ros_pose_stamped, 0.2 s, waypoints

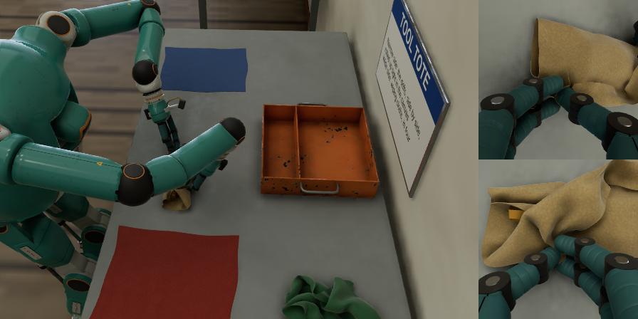R 460 -50 26, -50 -1 -86, 0 100 0, 0, tips 0 -6 146, 12 5 147, -12 4 148. L 390 89 36, 31 -40 -86, -1 -91 42, 0, tips 0 7 146, 12 -4 147, -12 -5 147. Base. Camera 633 -927 1022, -3 70 -71, 100 4 0
right_pose: {position: {x: 0.4598, y: -0.0497, z: 0.0257}, orientation: {x: 0.001, y: -0.966, z: 0.003, w: 0.260}}
right_gripper: {position: 0.0000}
right_thumb: {thumb_x: 0.0000, thumb_y: -0.0064, thumb_z: 0.1460}
right_index: {index_x: 0.0115, index_y: 0.0047, index_z: 0.1467}
right_middle: {middle_x: -0.0115, middle_y: 0.0044, middle_z: 0.1475}
left_pose: {position: {x: 0.3899, y: 0.0894, z: 0.0355}, orientation: {x: 0.965, y: 0.031, z: 0.153, w: 0.211}}
left_gripper: {position: 0.0000}
left_thumb: {thumb_x: 0.0000, thumb_y: 0.0072, thumb_z: 0.1461}
left_index: {index_x: 0.0115, index_y: -0.0039, index_z: 0.1475}
left_middle: {middle_x: -0.0115, middle_y: -0.0052, middle_z: 0.1471}
base: {forward: 0.0000, left: 0.0000, turn_left: 0.000}

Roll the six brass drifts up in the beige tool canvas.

right_pose: {position: {x: 0.4602, y: -0.0498, z: 0.0261}, orientation: {x: 0.001, y: -0.966, z: 0.003, w: 0.260}}
right_thumb: {thumb_x: 0.0000, thumb_y: -0.0008, thumb_z: 0.1439}
right_index: {index_x: 0.0115, index_y: 0.0010, index_z: 0.1456}
right_middle: {middle_x: -0.0115, middle_y: -0.0013, middle_z: 0.1454}
left_pose: {position: {x: 0.3898, y: 0.0894, z: 0.0355}, orientation: {x: 0.965, y: 0.031, z: 0.153, w: 0.211}}
left_gripper: {position: 0.0002}
left_thumb: {thumb_x: 0.0000, thumb_y: 0.0011, thumb_z: 0.1434}
left_index: {index_x: 0.0115, index_y: 0.0019, index_z: 0.1448}
left_middle: {middle_x: -0.0115, middle_y: -0.0007, middle_z: 0.1453}
